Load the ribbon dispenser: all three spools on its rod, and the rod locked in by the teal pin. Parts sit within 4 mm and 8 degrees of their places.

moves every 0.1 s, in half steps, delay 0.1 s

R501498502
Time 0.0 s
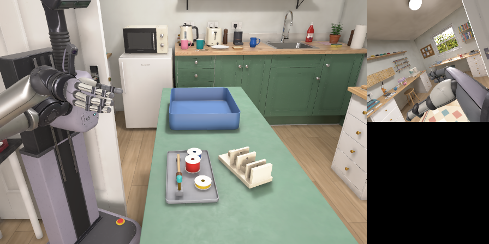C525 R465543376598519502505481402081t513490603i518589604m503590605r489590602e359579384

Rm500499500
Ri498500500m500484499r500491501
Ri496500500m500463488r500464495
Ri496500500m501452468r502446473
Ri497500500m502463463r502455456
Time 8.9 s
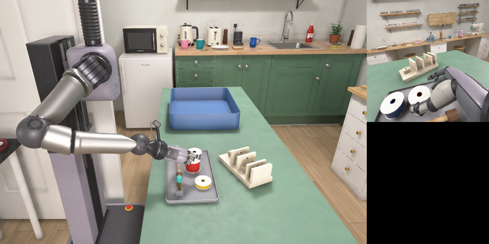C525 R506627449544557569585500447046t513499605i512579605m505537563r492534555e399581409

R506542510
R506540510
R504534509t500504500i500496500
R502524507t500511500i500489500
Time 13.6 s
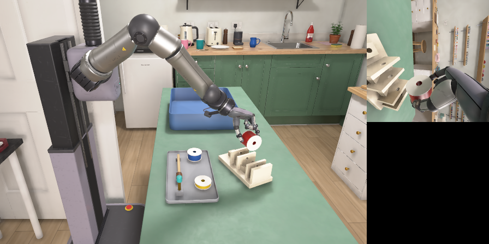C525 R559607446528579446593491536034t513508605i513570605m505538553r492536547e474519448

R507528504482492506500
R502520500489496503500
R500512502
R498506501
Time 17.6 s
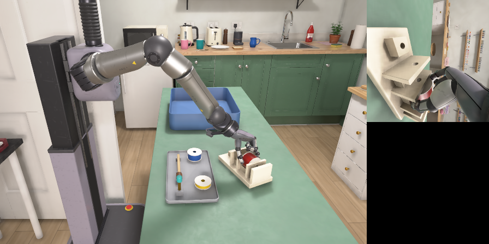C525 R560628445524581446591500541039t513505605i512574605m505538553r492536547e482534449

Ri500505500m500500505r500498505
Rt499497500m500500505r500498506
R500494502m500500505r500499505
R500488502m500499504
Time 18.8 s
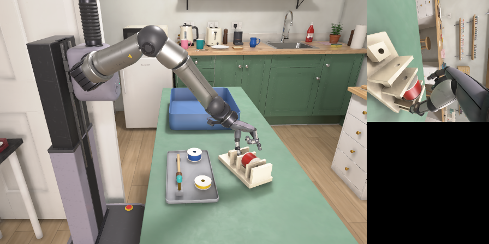C525 R559618444520586452596493527046t512499605i512579606m505536562r492534555e478527448

R467482490527536490500
R463486491528536488500
R460488488526538488500
R458490488526538486500
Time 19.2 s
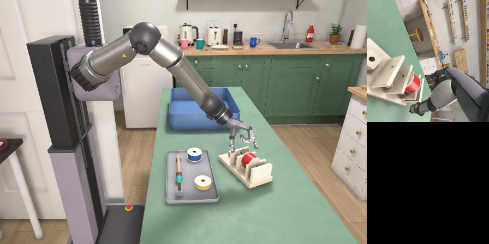C525 R553615443516592464599483501046t512499605i512579606m505536562r492534555e474524442

R456494487526538486500
R456496487526536486500e468510447
R456500487526536486500
R454500487527536484500
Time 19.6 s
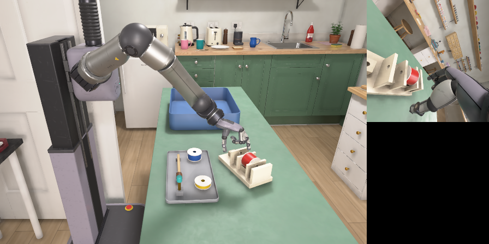C525 R546615440517595475594477476046t512499605i512579606m505536562r492534555e469524434

R454502487527536484500
R452504486525536481500
R451506488525536481500
R451508488525536481500
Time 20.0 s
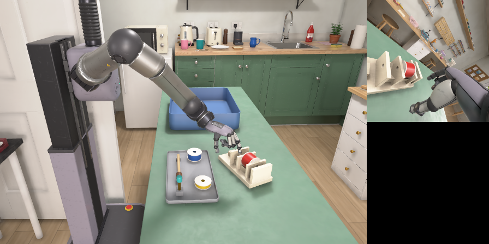C525 R538615438523596486584474453046t512499605i512579606m505536562r492534555e463527426

R454508487525536481500
R454510487523536481500
R454512487523536481500
R453514489524536479500
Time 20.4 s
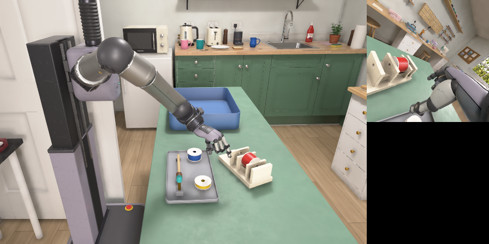C525 R531617436530595494571473434046t512499605i512579606m505536562r492534555e457531419

R453514489524536479500
R455516489524534477500
R457518490524534477500
R457520490522534477500
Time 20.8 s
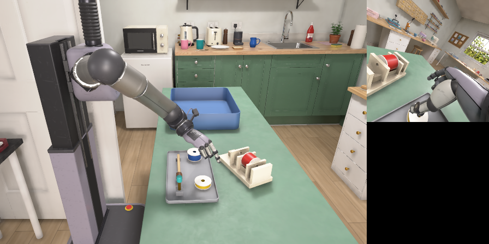C525 R523619434543590501549477416046t512499605i512579606m505536562r492534555e452537413

R461522491522534477500
R463524491522534477500
R467526492523534475500
R469528492521534474500
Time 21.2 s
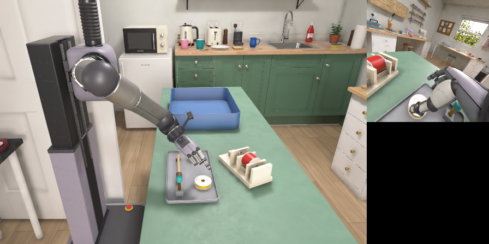C525 R517623432556583503528484405046t512499605i512579606m505536562r492534555e449544409

R475530494521534474500
R481532495519532474500
R488532497518528476500
R494532501515524479500
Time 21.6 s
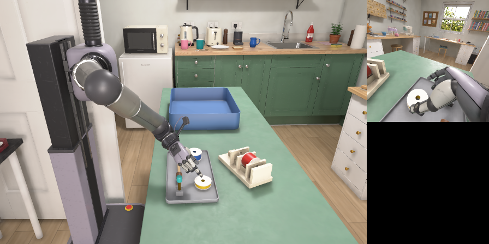C525 R513628430568573500507493400046t512499605i512579606m505536562r492534555e450549409

R498528500512518486500
R500522500506512491500
R501514502
hold
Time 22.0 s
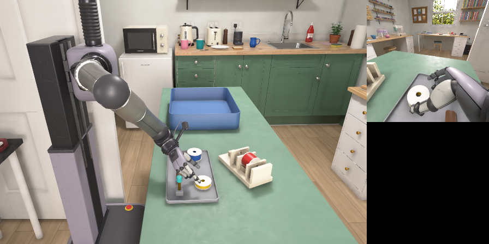C525 R513633430574567497496500400046t512499605i512579606m505536562r492534555e454553411

R500502502
hold
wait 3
R501500502
hold
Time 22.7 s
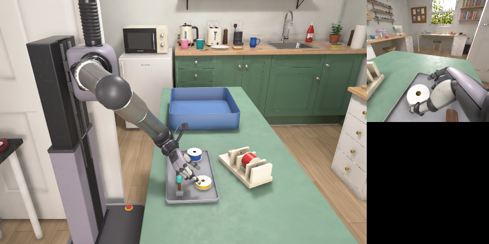C525 R513634430574567497496500400046t512499605i512579606m505536562r492534555e455553412

hold
hold
R500504500
R502510500
R504520501
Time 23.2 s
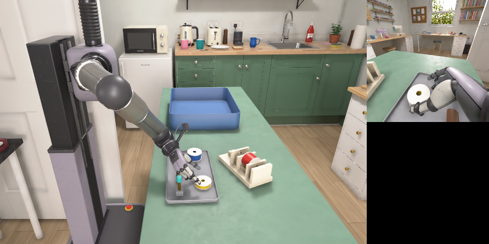C525 R513634430574567497496500400046t512499605i512579606m505536562r492534555e456553412

R506526499
R506528501502500500500
R506526501t500503500i500497500
R504518501t500511500i500489500
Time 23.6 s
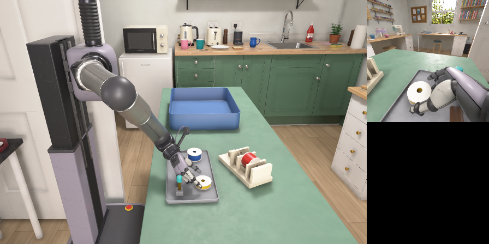C525 R514638430574567497496500400046t512499605i512579606m505536562r492534555e458555413

R504512501i500489500
Rt500501500i501500500
Rt500503500i500497500m500500499
Rt501509500i501491500m500500497r500500498
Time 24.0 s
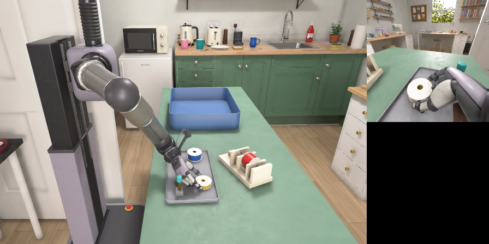C525 R515641430574567497496501400036t513506605i512572606m505536562r492534555e460556415

Rt501514499i501485499
Ri501487499m500500497r500500497
Rt501514499i501486499m500500497
Rt500515498i501485498r500500498
Rm500500497r500500498
Rr500500498
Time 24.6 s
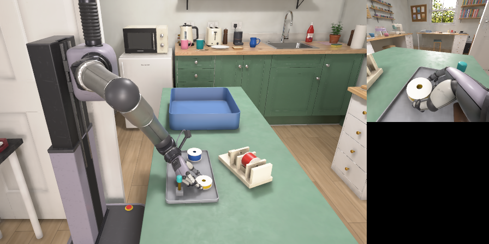C525 R515641430574567497496501400033t513508605i513570606m505537557r492534552e460556415

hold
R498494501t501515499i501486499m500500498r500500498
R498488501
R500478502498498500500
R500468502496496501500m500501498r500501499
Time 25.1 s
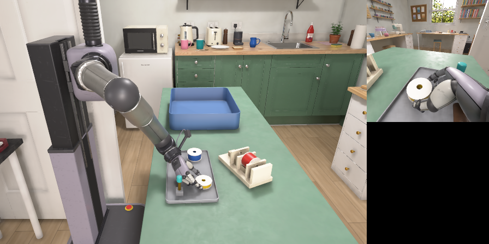C525 R515640430574567497496501400033t512508604i513570605m505537555r492534549e460556414

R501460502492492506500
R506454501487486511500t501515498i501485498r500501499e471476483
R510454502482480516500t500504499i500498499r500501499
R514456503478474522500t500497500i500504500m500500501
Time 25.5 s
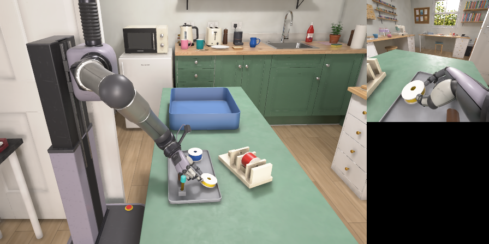C525 R515634430572569498500497400013t513522604i514556604m505538553r492535548e456553412

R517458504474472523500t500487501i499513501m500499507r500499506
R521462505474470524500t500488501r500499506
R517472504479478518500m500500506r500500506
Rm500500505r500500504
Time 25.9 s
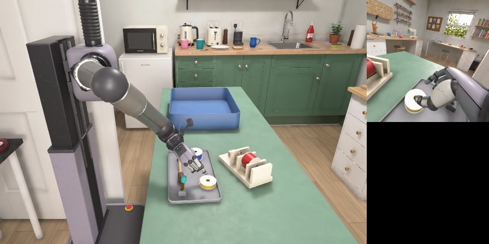C525 R517628430564577499515486402020t513517604i513562605m505537556r492534550e454547411

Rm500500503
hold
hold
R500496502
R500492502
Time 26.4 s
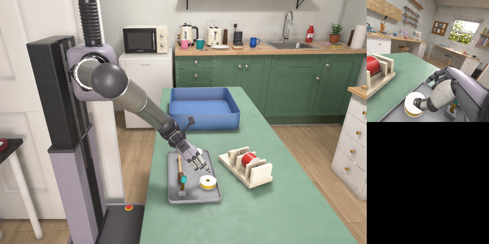C525 R519626430560580498523480405028t513511604i513567605m505537562r492534556e454546412

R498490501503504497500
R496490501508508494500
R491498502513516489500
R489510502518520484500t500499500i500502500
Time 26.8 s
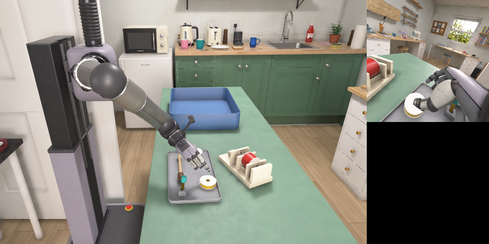C525 R518625430561579498521481404028t513511604i513567605m505537562r492534556e453546411

R489522502521524480500t500490500i500511500
R491532502522526478500t500489500i500512500
R494534501519524480500
R496534501516520483500i500504500
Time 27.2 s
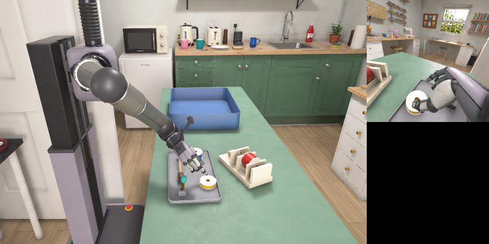C525 R517628430569573498507491401039t513504604i513575605m505537562r492534556e454549411

R498528501511514488500
R500520502508508494500
R501512502
R501506502
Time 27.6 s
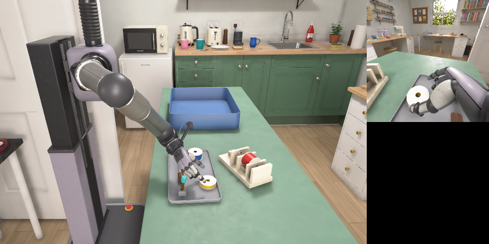C525 R517633430574567497497499400046t513500604i513579605m505537562r492534556e457552413

hold
hold
hold
R500504502
R501510502
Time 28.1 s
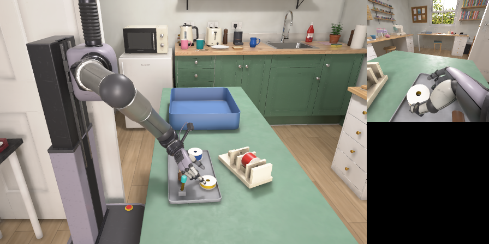C525 R517634430574567497496500400046t513500604i513579605m505537562r492534556e457553413

R506520501500502498500
R508526502
R508530502
R506526501t500506500i500495500
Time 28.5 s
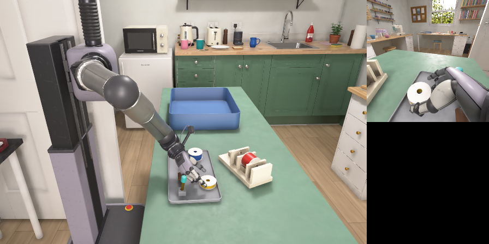C525 R518637430575567497496500400046t513500604i513579605m505537562r492534556e460554414

R504518501t500507500i500488500
R502510500
Rt500505500i500494500
R500502502
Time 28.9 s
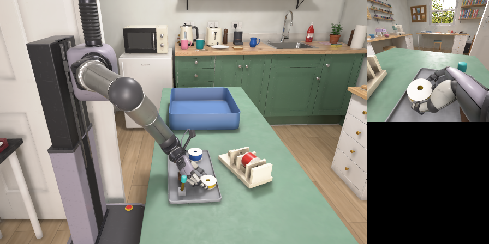C525 R519641430575566497495500400036t513505604i513571605m505537562r492534556e462556416

Rt499509500i500493500m500500499r500500499
Rt500514500i501487499m500500497r500500497
Rt500515500i501485499
Rt500516499i501484498m500500497
Rm500500497r500500498
Rr500500498
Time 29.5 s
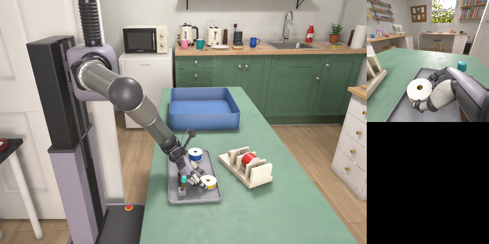C525 R519641430575566497496500400034t513507605i513570605m505537558r492534552e462556416

Rm500500497r500500498
hold
R500496502m500500497r500500498
R500490502
R500480502498498501500
R501468502495496503500m500501498r500501498
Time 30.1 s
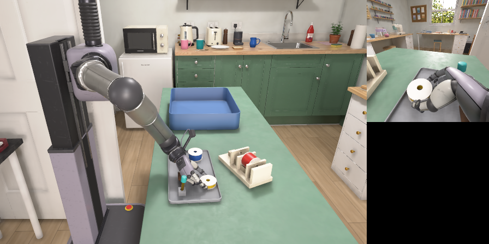C525 R519640430575567497496500400034t513507605i512570605m505537554r492534550e462556416

R502460500492492506500
R504454501489486512500
R508454502484480517500
R512456503478474522500r500501499
